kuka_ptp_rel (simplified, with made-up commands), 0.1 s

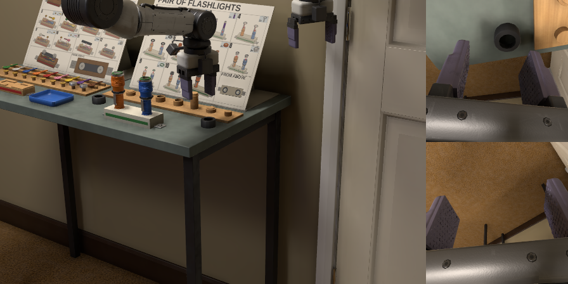R joints -48 3 0 132 0 -84 0, 103 -251 207, 0 -3 -100, 4 -100 3, 94. L joints -11 18 -60 100 -1 -79 74, 133 48 92, -1 0 -100, 23 -97 0, 55. Torso joints 761. Base. Camera -1505 541 609, 89 -29 -36, -31 -95 -1

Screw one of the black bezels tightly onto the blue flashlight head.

R: PTP_REL {A1 0.05, A2 -0.03, A3 -0.05, A4 0.03, A5 -0.03, A6 -0.06, A7 0.01}
L: PTP_REL {A1 -0.92, A2 -1.95, A3 1.42, A4 -2.91, A5 -1.76, A6 1.60, A7 5.10}
